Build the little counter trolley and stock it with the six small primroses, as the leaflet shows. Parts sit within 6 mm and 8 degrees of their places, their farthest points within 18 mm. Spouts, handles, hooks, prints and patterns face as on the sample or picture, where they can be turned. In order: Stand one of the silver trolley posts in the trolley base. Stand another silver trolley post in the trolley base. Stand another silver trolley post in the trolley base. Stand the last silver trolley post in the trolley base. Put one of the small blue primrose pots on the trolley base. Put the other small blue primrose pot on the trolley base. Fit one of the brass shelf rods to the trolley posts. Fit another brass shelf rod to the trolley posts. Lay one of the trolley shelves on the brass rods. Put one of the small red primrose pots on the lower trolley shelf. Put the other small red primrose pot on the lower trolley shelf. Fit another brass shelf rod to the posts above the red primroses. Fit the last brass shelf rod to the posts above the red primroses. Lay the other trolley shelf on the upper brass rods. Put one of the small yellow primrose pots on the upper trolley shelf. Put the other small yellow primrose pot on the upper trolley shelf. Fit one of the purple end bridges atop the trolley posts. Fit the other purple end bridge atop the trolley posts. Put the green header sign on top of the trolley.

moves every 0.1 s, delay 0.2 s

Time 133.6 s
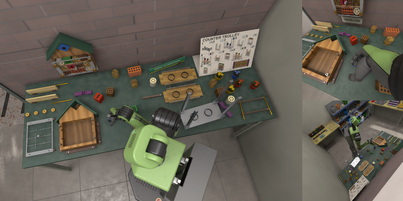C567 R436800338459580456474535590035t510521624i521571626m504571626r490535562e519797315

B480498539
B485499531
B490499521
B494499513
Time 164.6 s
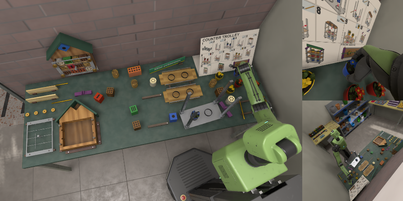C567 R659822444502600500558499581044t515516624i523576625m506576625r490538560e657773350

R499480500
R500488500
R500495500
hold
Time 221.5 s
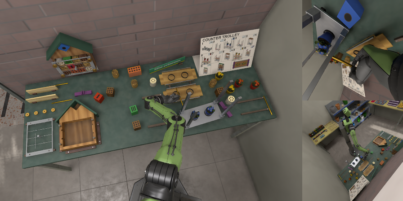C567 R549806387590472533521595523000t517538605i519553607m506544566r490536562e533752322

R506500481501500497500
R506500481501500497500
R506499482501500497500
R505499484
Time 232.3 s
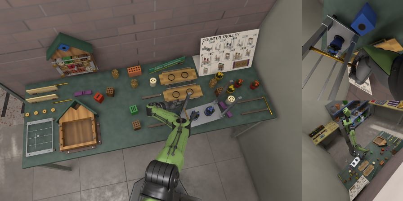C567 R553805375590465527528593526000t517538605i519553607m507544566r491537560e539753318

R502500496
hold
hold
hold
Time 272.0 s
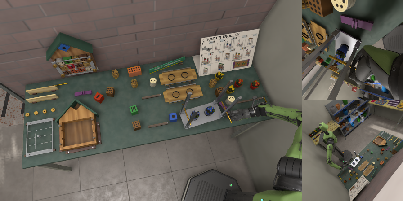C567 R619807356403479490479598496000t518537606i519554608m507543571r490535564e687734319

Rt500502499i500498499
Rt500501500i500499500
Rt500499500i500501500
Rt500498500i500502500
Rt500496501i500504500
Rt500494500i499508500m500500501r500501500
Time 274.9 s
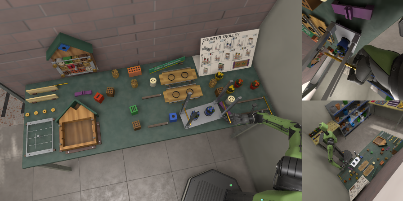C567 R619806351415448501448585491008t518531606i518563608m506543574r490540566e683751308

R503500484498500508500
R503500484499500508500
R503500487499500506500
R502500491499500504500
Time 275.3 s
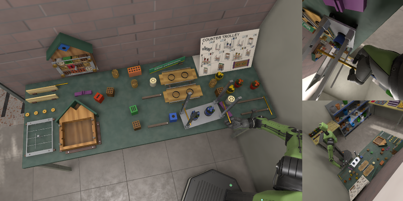C567 R620806345422438502438578489008t518531606i518563608m506543574r490540566e681756303

hold
hold
hold
hold
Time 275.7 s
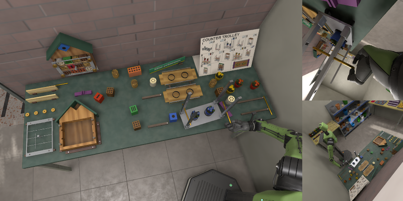C567 R621806342424435503435575489008t518531606i518563608m506543574r490540566e681758302

Rt500504500i500495499
Rt500505500
Ri500495500
Ri500495500
Ri501495500
Rt500502500i501495500
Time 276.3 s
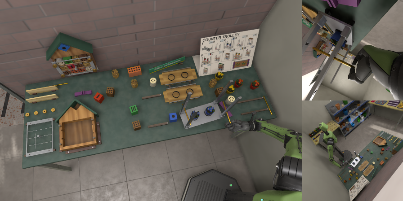C567 R621806342424435503435575489001t518535606i518558608m506543574r490540566e681758302

Rt500498500i500499500
Rt501506496i501493495m500500499r500501499
Rt502515491i503486490m500500497r500500497
Rt503520487i504482486
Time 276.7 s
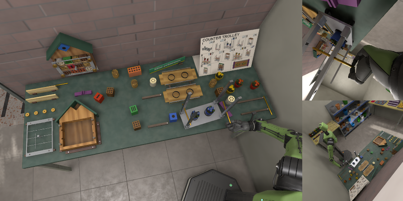C567 R621806342424435503435575489000t517535607i519555609m506543574r490540566e681758302

Ri504483488m500500497r500500497
Rt503520488i504482488m500500497r500500497
Rm500500497r500500497
Rm500500497r500500497
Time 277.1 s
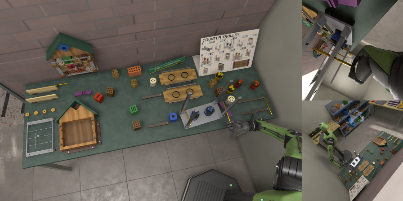C567 R621806342424435503435575489000t518537605i519553606m506543571r490540562e681758302

Ri504482487m500500497r500501497
hold
Rm500500497r500501498
Rr500497501
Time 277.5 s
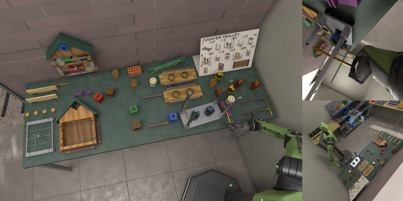C567 R621806342424435503435575489000t518538605i519553607m506543567r490541558e681758302

hold
hold
hold
hold
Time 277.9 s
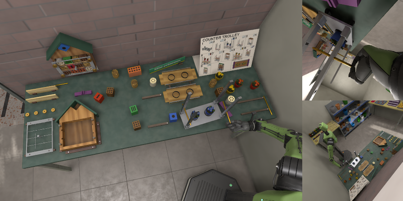C567 R621806342424435503435575489000t518538605i519553607m506543564r490538559e681758302

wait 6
R500500500500500499500
R500499500500499498500
R501499501501499496500
R501500501501499496500
R500500501501499496500
R500499501501499496500
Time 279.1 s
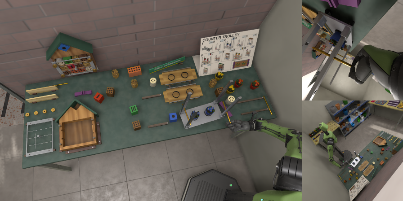C567 R621806343422438502438578489000t518538605i519553607m506543564r490538559e683755303

R501499501501499495500
R501499501501499495500
R501500501501499496500
R500499501500499496500
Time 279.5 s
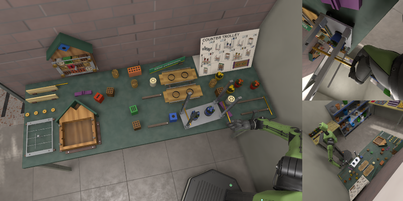C567 R621806343418443499444582488000t518538605i519553607m506543564r490538559e686752305

R501499501500499496500
R501499501501498496500
R501500501501499495500
R501500501501499495500
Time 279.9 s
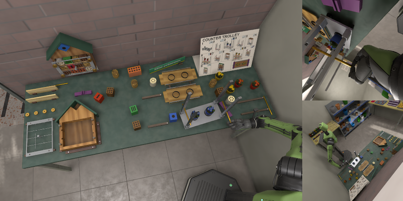C567 R621806343415448497449585488000t518538605i519553607m506543564r490538559e687749306

R500499501501498496500
R501499501501498496500
R501499502500498496500
R501499502500498496500
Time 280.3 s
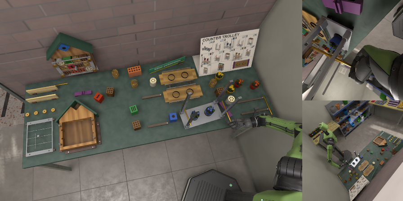C567 R622806344411454495455588488000t518538605i519553607m506543564r490538559e689745309

R501500501501499496500
R500500501501499496500
R499499504501499496500
R498499508501499496500
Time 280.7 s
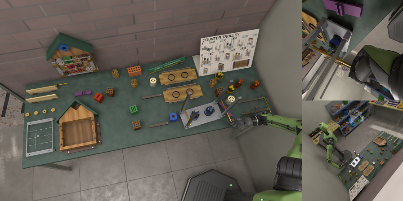C567 R622806344409459492460591488000t518538605i519553607m506543564r490538559e690742311

R497499509501500496500
R497500507501500497500
R499500504
hold
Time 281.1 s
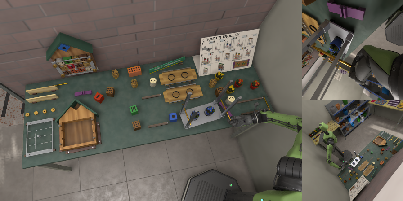C567 R621806347407464491465593488000t518538605i519553607m506543564r490538559e689739313

hold
hold
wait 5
R499500500500500499500
R499500501501500499500
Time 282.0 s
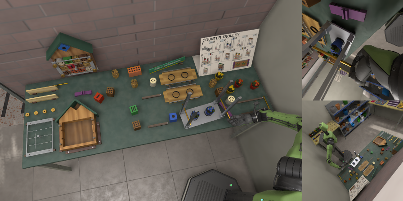C567 R621806348407466491467594489000t518538605i519553607m506543564r490538559e689739314

R500500501501500499500
R500500501501500499500
R500500501501500499500
R499500502501500499500
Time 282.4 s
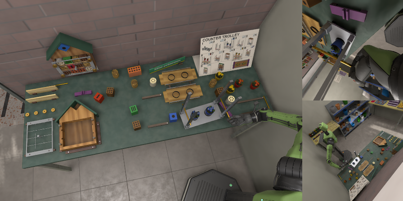C567 R621806348406467490468594489000t518538605i519553607m506543564r490538559e689738314

R499500502501500498500
hold
R500500501501500499500
R500500502501500499500
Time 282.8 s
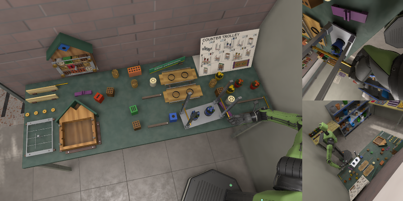C567 R620806349406469490470595490000t518538605i519553607m506543564r490538559e689737315

R500500502501500498500
R499500502
R499500503500500499500
R499500503500500499500
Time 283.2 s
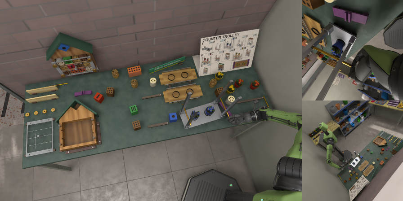C567 R620806350405471489472596491000t518538605i519553607m506543564r490538559e689737316

hold
hold
R500500500
hold
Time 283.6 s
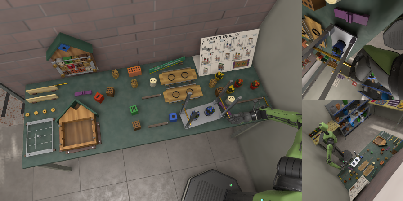C567 R620806351405472489473596492000t518538605i519553607m506543564r490538559e689736316

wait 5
R498500502501500499500
R497500504501500497500
R497500505501500496500
R497500506501500496500
R498500507501500497500
R498500507501500497500
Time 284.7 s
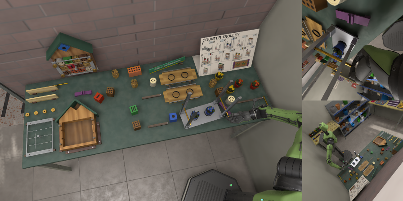C567 R619806352404476489477597493000t518538605i519553607m506543564r490538559e688734318

R498500507501500497500
R498500505501500497500
R499500503
hold
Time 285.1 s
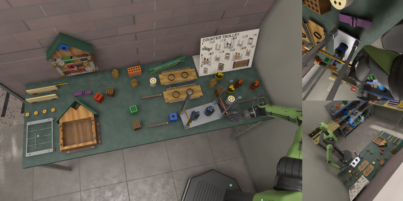C567 R618806355403481489481598494000t518538605i519553607m506543564r490538559e687732320

hold
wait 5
Rt502515491i503486491
Rt501505497i501495497
Rt500499500i500501500
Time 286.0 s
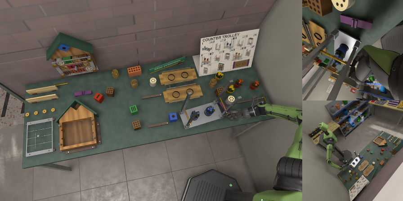C567 R618807356402482489482598495000t518538605i519553607m506543564r490538559e687732321

Rt500498500i500502500
Rt500497500i500503499
Rt500496501i500503499
Rt500493501i499508500m500500505r500501503
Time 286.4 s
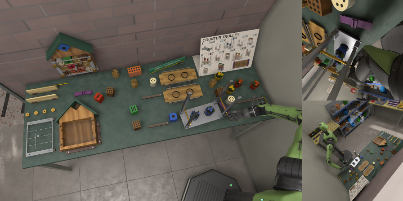C567 R618807356402482489482598495000t518535606i519555608m506543564r490538559e687732321

Rt500496500m500500506r500501504
R500500497499500501500t500499500m500500506r500501505
R502500493499500504500m500500505r500501504
R503500489498500506500m500500504r500501503
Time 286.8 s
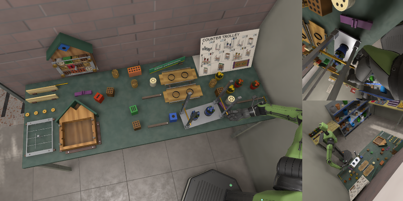C567 R618807356402482489482598494008t518529606i518563608m506543569r490539562e687732320

R504500485498500507500
R505501479497500509500
R504502473496500509500m500501501
R494503469492501503500
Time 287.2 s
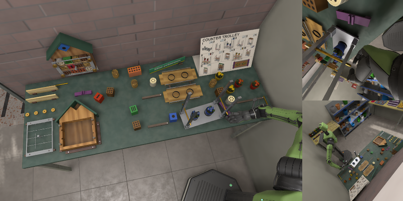C567 R619806350404472489473596492008t518530606i518564608m506543574r490540565e689737315

R483504469488502496500
R477505472486503492500
R477504476485505490500
R480504478485506489500
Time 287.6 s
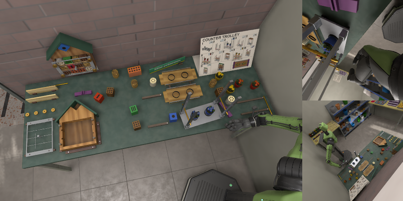C567 R615808338405469496471593479008t518530606i518564608m506544574r490540566e692737311

R482503479485507489500
R484502479485508490500
R486501479486508491500
R488500479486509492500
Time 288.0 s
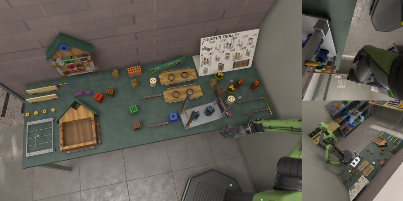C567 R606810330402484511481590461008t518530606i518564608m506544574r490540566e694734312

R489498480485509493500
R490497481485510493500
R491497481486511493500
R492496482486511494500
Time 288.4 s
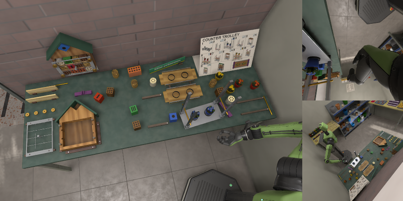C567 R601811322404499526484581444008t518530606i518564608m506544574r490540566e696733310

R494495483486511495500
R494494483486512495500
R495493483486512495500
R495492484486512496500
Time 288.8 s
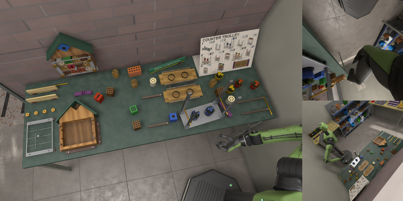C567 R598810315409512539480571433008t518530606i518564608m506544574r490540566e697733308

R496492485486512497500
R496492486486513497500
R497491487486513497500
R497490487486513498500
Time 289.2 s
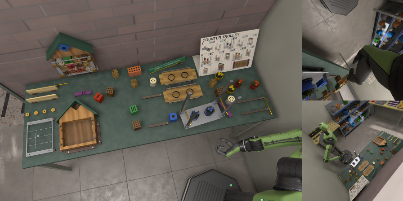C567 R596807309419527551471557424008t518530606i518564608m506544574r490540566e699734304

R497490487487513498500
R497490487487513498500
R498490488487513499500
R498490489487513499500
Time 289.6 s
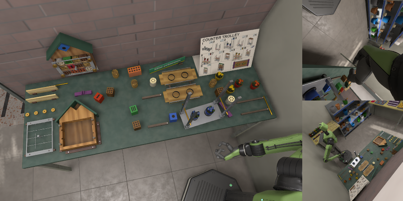C567 R596803303432543560455541421008t518530606i518564608m506544574r490540566e701736299

R498490490487513500500
R498491492489511500500
R499493493492508500500
R499495495494506500500
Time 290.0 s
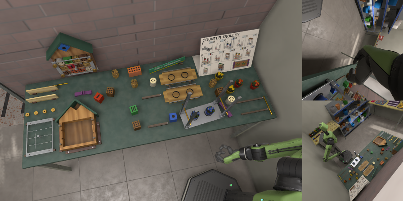C567 R595800299443554563442528424008t518530606i518564608m506544574r490540566e702738295

R500497497496504500500
hold
hold
R500500500
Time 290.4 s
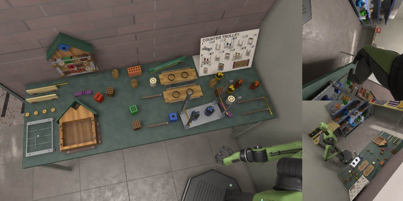C567 R595798297450560562434520428008t518530606i518564608m506544574r490540566e702740292

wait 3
Rt500499502i499502502m500500501
Rt500487511i498517507m499502509r499500506
Rt499463515i498535509m498526534r498509528
Rt498447505i499552500m498565538r497548548
Rt497450489i504546492m499579520r496575536
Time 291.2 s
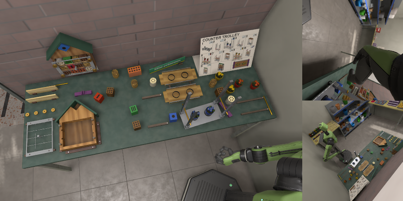C567 R595798297450560562434520427022t518522614i516575614m506545581r490539570e702740292

Rt496469485i503528490m500556500r499573510
Rt499486490i503512494r501541493
Ri502504498m500510496r502517493
Rt502498497i502501499r501510494
